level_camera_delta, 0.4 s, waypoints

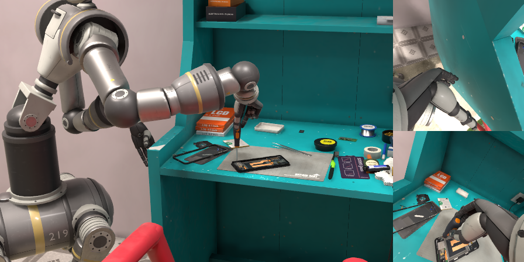R 103 535 1544, -22 97 12, 45 -1 89, 14, tips 13 25 104, 21 52 106, 6 49 105, -9 37 47, -18 35 43. L -156 680 1697, 25 41 -88, -31 -83 -47, 81, tips 13 10 103, 18 -89 104, 3 -89 105, -11 -90 102, -24 -88 86. Camera 1407, -1 34 94, 100 3 0

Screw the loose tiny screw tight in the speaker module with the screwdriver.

R498503497500562500487t503511497i497490497m500499500r500500500l500500500 L501500500499500500500
